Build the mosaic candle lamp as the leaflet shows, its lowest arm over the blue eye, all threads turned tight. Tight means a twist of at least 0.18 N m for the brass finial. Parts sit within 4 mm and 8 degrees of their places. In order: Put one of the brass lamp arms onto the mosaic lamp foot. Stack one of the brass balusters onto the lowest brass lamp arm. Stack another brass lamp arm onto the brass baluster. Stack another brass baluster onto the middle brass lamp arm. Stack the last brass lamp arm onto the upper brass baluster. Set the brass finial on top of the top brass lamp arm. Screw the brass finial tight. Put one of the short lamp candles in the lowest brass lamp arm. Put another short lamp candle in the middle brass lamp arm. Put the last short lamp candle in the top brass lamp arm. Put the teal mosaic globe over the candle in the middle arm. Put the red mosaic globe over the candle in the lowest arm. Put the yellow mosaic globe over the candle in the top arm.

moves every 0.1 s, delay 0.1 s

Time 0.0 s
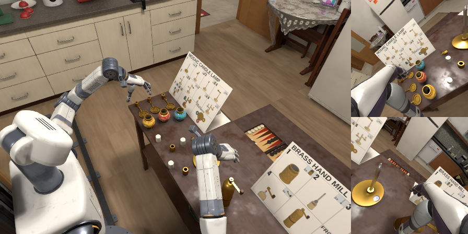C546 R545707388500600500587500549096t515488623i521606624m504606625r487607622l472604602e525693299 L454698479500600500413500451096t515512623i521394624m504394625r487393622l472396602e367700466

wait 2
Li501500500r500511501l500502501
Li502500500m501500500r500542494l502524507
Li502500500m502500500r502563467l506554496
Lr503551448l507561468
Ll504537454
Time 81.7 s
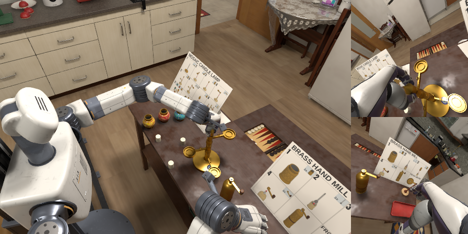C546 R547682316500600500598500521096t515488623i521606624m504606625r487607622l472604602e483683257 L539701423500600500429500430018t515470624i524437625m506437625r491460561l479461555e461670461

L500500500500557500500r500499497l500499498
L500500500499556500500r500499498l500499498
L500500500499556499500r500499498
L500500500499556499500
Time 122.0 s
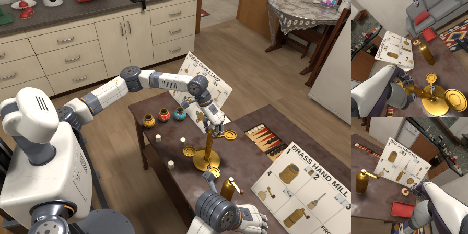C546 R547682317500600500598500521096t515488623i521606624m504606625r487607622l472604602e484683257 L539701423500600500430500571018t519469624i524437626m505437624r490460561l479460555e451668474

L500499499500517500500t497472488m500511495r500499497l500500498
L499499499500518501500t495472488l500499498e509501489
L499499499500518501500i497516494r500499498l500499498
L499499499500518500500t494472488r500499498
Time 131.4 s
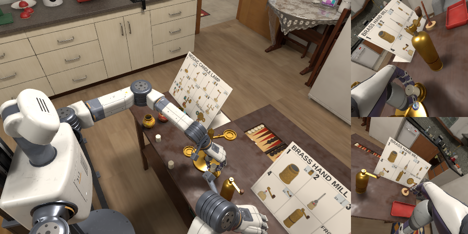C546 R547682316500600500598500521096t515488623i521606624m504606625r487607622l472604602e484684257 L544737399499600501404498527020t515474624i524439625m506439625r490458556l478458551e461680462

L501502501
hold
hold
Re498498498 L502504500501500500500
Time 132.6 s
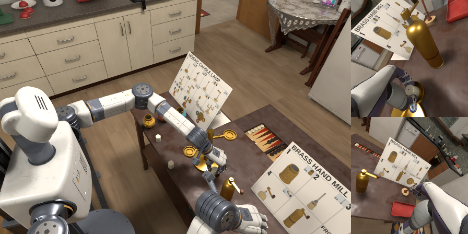C546 R546682317500600500598500521096t515488623i521606624m504606625r487607622l472604602e483683257 L545742400499600503404498527020t515474624i523439625m506439625r490457556l478458551e461682460

hold
Lt500488497i500505498m500506497
Lt500500501i501500500m501500500r501500500
Lt500502500i500498500m500498500
Lt500504500i499496500m500496500
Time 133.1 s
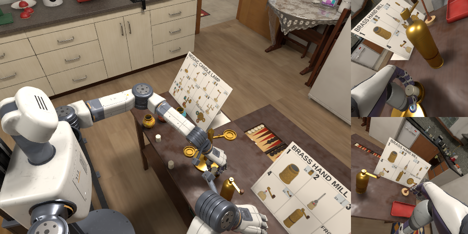C546 R546682317500600500598500521096t515488623i521606624m504606625r487607622l472604602e483683257 L546742400499600503404498527022t515476625i524438625m506438625r490457556l478458551e461682460

L500501500t500509499i500488500m500487500r500501502l500501501
Li500488500m500486500l500501503
Lt500503500i500492500m500491500r499502506l500501503
Lt500498500m500498500r500501504l501502506
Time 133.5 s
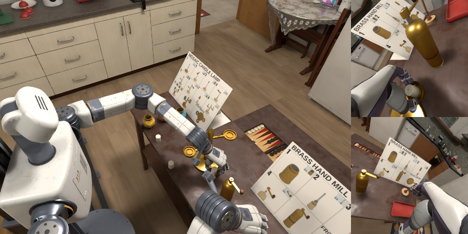C546 R547682317500600500598500521096t515488623i521606624m504606625r487607622l472604602e484683257 L545743400499600503404498527044t515484624i524425625m506425625r490459559l478460554e461682460

Ll500500503
Lr500500502l500500503
L500495500l500500502
L499485500r500500502l501501503
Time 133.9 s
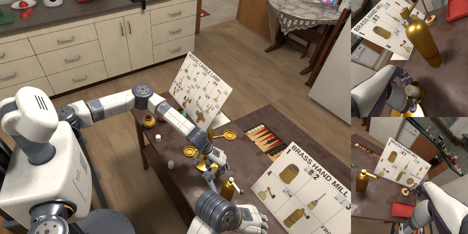C546 R547682317500600500598500521096t515488623i521606624m504606625r487607622l472604602e484683257 L546743400499600503404498527041t515481624i523425625m506425625r490459563l478460557e461682460

L495478500r500500502l501500501
L488476501500501500500r500500502l501500501
L477478503
L465479504500502500500r500501501e482485525
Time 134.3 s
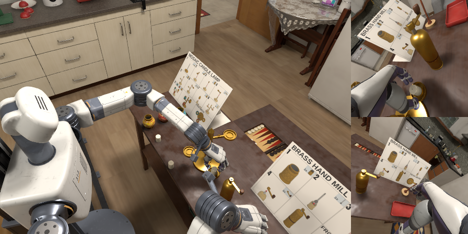C546 R547682316500600500598500521096t515488623i521606624m504606625r487607622l472604602e483683257 L541734400499600503404498528041t515481624i523425625m506425625r490459565l479461560e459677464

L455480505500503500500
L450480505499505501500
L448481504499507501500
L446483503499509501500
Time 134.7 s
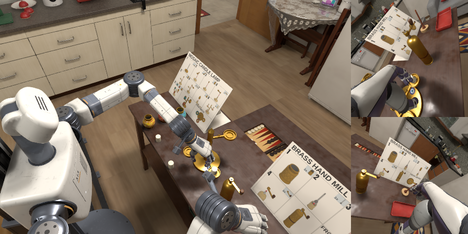C546 R547682317500600500598500521096t515488623i521606624m504606625r487607622l472604602e484683257 L525726402500600503405499532041t515481624i523425625m506425625r490460566l479461560e452674473

L448489504499510500500e469493526
L452496507499510500500
L457507514499510501500
L464518521499508501500
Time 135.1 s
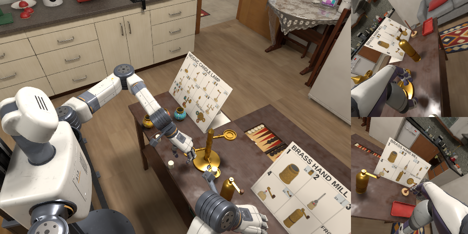C546 R546682316500600500598500521096t515488623i521606624m504606625r487607622l472604602e484683257 L503724405501600502411500546041t515481624i523425625m506425625r490460566l479461560e437672486

L472526526499506501500
L480531525
L488532519499502501500
L494530511
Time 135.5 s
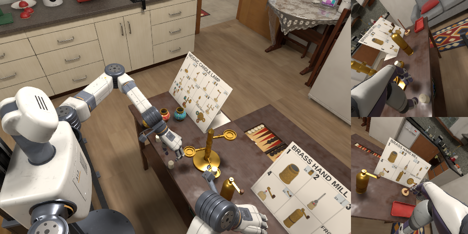C546 R546682317500600500598500521096t515488623i521606624m504606625r487607622l472604602e484683257 L495733413500600501414500550041t515481624i523425625m506425625r490460566l479461560e426676492

L497522505
L499511502
hold
hold
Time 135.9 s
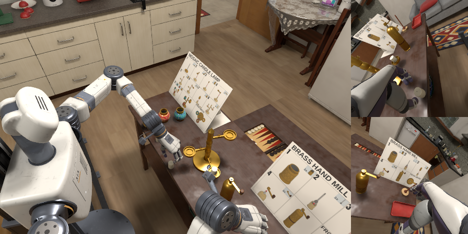C546 R547682317500600500598500521096t515488623i521606624m504606625r487607622l472604602e484683257 L494740416500600500414500551041t515481624i523425625m506425625r490460566l479461560e423680493

hold
L501509500
L501517499e503506498
L500523499e503508498
L500523499t500496500i500504500m500505500e503508498
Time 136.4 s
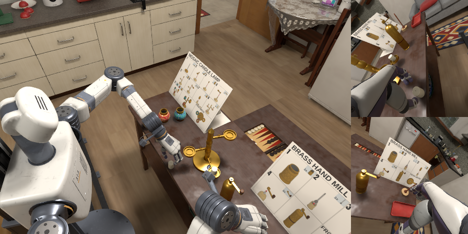C546 R547682317500600500598500521096t515488623i521606624m504606625r487607622l472604602e484683257 L494745415500600500414500551041t515481624i523425625m506425625r490460566l479461560e423681493

L500522500e502510498
L500518500t500496500i500504500m500505500e502508498
L500511500t500497500i500504500m500505500e501504499
L500504500500500499500t500497500i500504500m500505500
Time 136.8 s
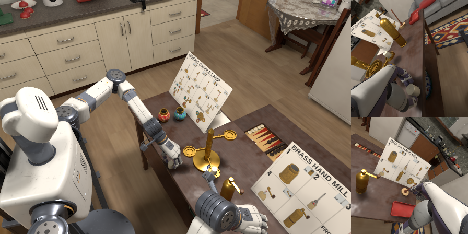C546 R547682317500600500598500521096t515488623i521606624m504606625r487607622l472604602e484683257 L494753415500600500414500551031t515477624i523430625m506431625r490460566l479461560e424685492

Lt500497500i500504500m500505500
Lt500497500i500504500m500505500
Lt500497500i500504500m500505500
Lt499501500i500504500m501500500
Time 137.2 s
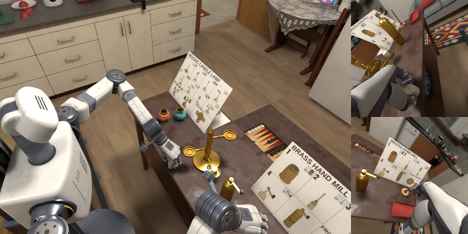C546 R547682317500600500598500521096t515488623i521606624m504606625r487607622l472604602e484683257 L494753415501600500414500551024t516475624i523435625m506437626r490460566l479461560e424685492

Li500502500m500499500
Lt500491498i500503499m500504498l500500499
Lt502481496i499506498m499509497r500500497l500500497
L499495500t502488498i499503499m500506498
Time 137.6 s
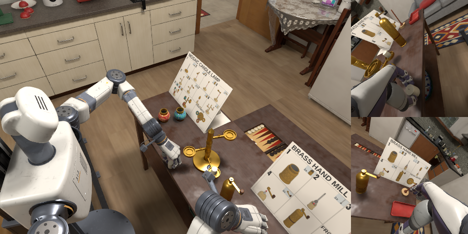C546 R547682317500600500598500521096t515488623i521606624m504606625r487607622l472604602e484683257 L494753415501600500414500551022t515474624i524436625m507437625r490460566l479461559e424685492

L498485499t501488497i499505498m500507497r500500497l501500497
L496471498t501486496i499507498m500508497r500500497l501499498
L492460497t501485496r500500497l501499498
L490451496m499508497r500500497l500500498
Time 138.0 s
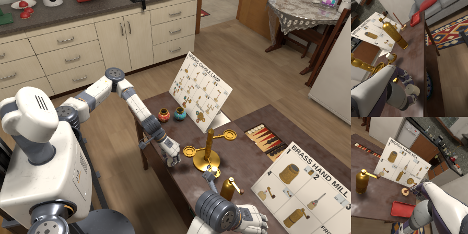C546 R547682317500600500598500521096t515488623i521606624m504606625r487607622l472604602e483683257 L492743415501600500414501551021t516473624i524436625m507437625r490460561l479460555e422681493

L491446495500501500500r500500497l500500498
Re500501500 L498445496500503501500t501483495i499508497m499509496l500500498e500474501
L506445497501504501500t501480494i499509497m500510496r500499498l500499498
L517449500501505500500t501478493i498510497m500511495l500499498
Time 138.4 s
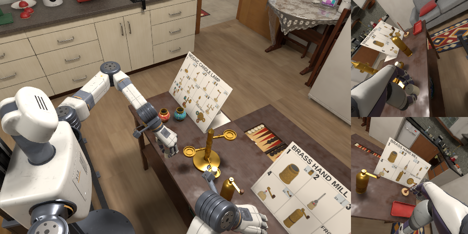C546 R546682317500600500598500521096t515488623i521606624m504606625r487607622l472604602e484683257 L490724414501600500415500553020t516473624i524437625m506438625r491460558l479460553e421674494

L527458502500507500500t501485496i499507498m500508497r499499499
L534471504500508500500r499499499l500499499
L538484505500509500500
L538500506500509500500t501482495i499508498m499509497r500498499
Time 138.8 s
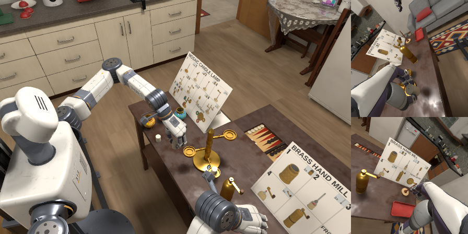C546 R547682317500600500598500521096t515488623i521606624m504606625r487607622l472604602e484683257 L501709414501600501421500561021t516473624i524436625m507438625r490459557l478459551e426668491

L537515508500510500500t501480494i498509498m499510496e521507489
L530525507500509499500t502478493i498510497m499511495
L520527505500506499500
L510522503
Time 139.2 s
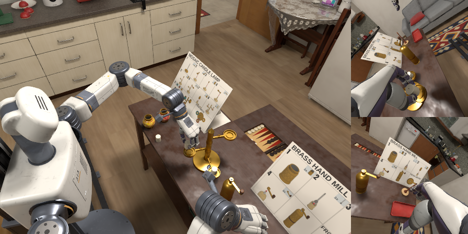C546 R547682317500600500598500521096t515488623i521606624m504606625r487607622l472604602e484683257 L515715417501600501429500570020t516472624i523436625m506438625r490458556l478458551e435670487

L504511501t501478493
Lt500485496i499507498m500507497
hold
hold
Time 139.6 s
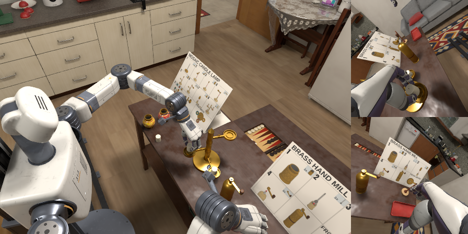C546 R547682317500600500598500521096t515488623i521606624m504606625r487607622l472604602e484683257 L516719417501600501430500571020t515473624i523437625m506438625r490457556l478458551e436673486

L500504500
L500508500499501501500
L500510500
L501509500
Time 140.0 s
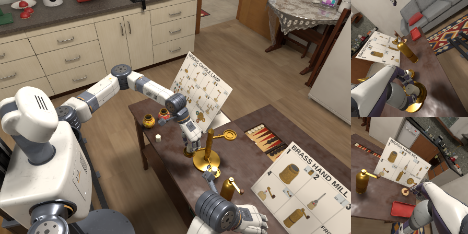C546 R547682317500600500598500521096t515488623i521606624m504606625r487607622l472604602e484683257 L516722417500600500430500572021t515473624i523437625m506438625r490457556l478458551e436674486

L500508500499500500500
L500507500
hold
L500502500
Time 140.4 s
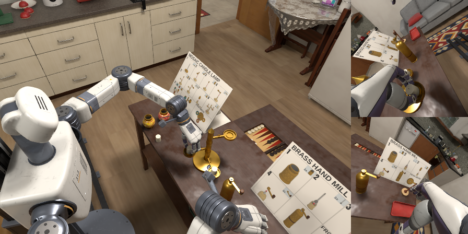C546 R547682317500600500598500521096t515488623i521606624m504606625r487607622l472604602e484683257 L516724417500600499430501572021t515473624i523437625m506438625r490457556l478458551e436675486

L500501500
hold
Lt501484495m500508497
Lt500492498i499504499m500504499
Lt500501500i500501500m500501500
Lt500502500i500498500m500498500
Lt500504500i500496500m500496500
Lt500508500i500489500m500488500r500501502l500501501
Lm500489500r500501504l500501503
